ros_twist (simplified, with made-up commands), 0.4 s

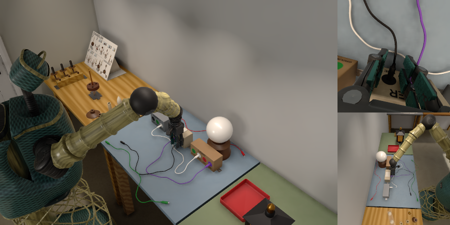R 735 -85 56, 1 0 -100, -25 97 0, 34. Camera 212 -1362 1335, 28 74 -61, 92 -39 -6

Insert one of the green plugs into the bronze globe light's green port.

twist: {linear: {x: -0.069, y: -0.031, z: 0.086}, angular: {x: -0.01, y: 0.01, z: -0.20}}
gripper: {position: 0.034}
